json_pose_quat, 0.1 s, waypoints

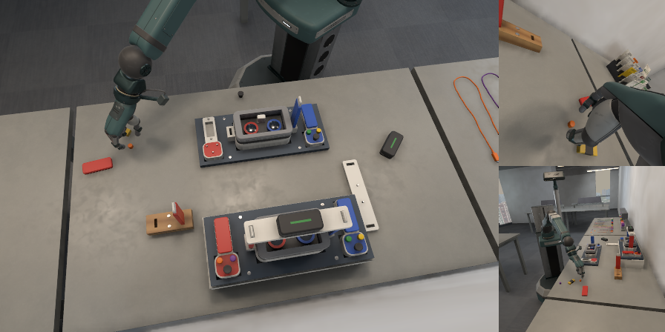R 793 138 47, 3 -1 -100, 98 18 3, 25, tips 15 19 124, 15 75 125, 6 43 75. Base. Camera 806 658 826, -27 -28 -92, -77 64 3
{"arm": {"position": [0.793, 0.138, 0.047], "rotation": [0.014, 0.639, 0.769, 0.007], "gripper": 0.025, "thumb": [0.015, 0.019, 0.124], "index": [0.015, 0.075, 0.125], "middle": [0.006, 0.043, 0.075]}, "base": [0.000, 0.000, 0.000]}

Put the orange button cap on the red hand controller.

{"arm": {"position": [0.802, 0.131, 0.040], "rotation": [0.018, 0.639, 0.769, 0.009], "gripper": 0.024, "thumb": [0.015, 0.018, 0.124], "middle": [0.006, 0.043, 0.074]}}
